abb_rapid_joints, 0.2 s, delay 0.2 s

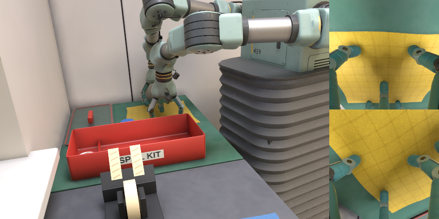R joints 107 -10 127 126 76 72 30, 356 -360 21, 5 13 -99, 95 30 9, 88, tips 0 -52 147, 45 26 147, -44 26 147. L joints 94 -16 -110 82 -104 72 94, 388 -210 22, -1 -14 -99, 95 30 -5, 88, tips 0 53 147, 45 -26 147, -45 -26 147. Torso joints 315. Base. Camera 754 715 435, -34 -87 -36, -92 39 -7
T_ROB_R: MoveAbsJ [107.0,-10.5,127.3,126.0,76.4,71.7,30.2], vmax, fine, tool0;
T_ROB_R: g_MoveTo 87.6;
T_ROB_R: Set_thumb [0.0,-52.4,146.8];
T_ROB_R: Set_index [44.8,25.9,146.8];
T_ROB_R: Set_middle [-44.3,25.6,147.0];
T_ROB_L: MoveAbsJ [93.8,-16.0,-110.0,82.0,-104.0,72.4,94.3], vmax, fine, tool0;
T_ROB_L: g_MoveTo 88.0;
T_ROB_L: Set_thumb [0.0,52.5,147.1];
T_ROB_L: Set_index [45.0,-25.8,146.6];
T_ROB_L: Set_middle [-44.7,-25.8,146.9];
Set_torso [314.5];
Set_base [0.0,0.0,0.0];

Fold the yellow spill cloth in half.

T_ROB_R: MoveAbsJ [106.7,-10.4,127.4,125.8,76.8,71.7,30.2], vmax, fine, tool0;
T_ROB_R: Set_thumb [0.0,-52.7,146.8];
T_ROB_R: Set_index [44.7,25.8,147.0];
T_ROB_R: Set_middle [-44.6,25.8,147.0];
T_ROB_L: MoveAbsJ [93.6,-16.0,-110.2,82.0,-104.2,72.2,94.4], vmax, fine, tool0;
T_ROB_L: g_MoveTo 87.9;
T_ROB_L: Set_thumb [0.0,52.9,147.0];
T_ROB_L: Set_index [44.8,-25.6,146.9];
T_ROB_L: Set_middle [-45.0,-26.0,146.9];
